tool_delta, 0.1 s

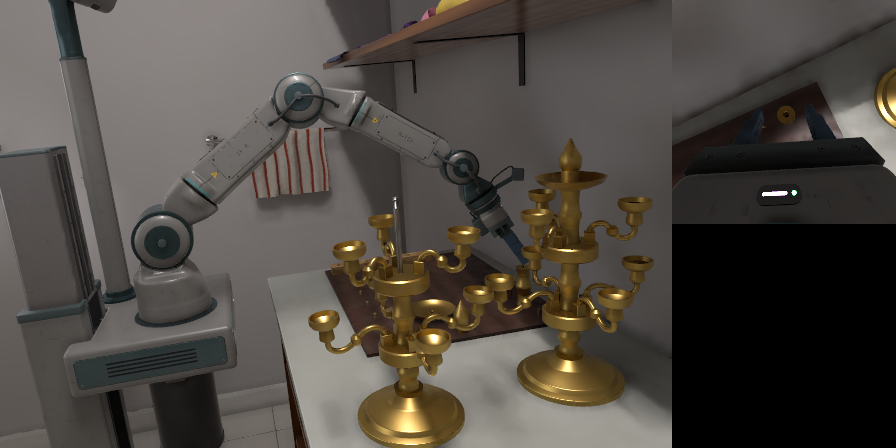R 355 355 1073, 53 84 -8, -16 1 -99, 61. Base. Camera 479, -2 23 97, 100 10 0

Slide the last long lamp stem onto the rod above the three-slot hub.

R489502519499500499489 B500500500
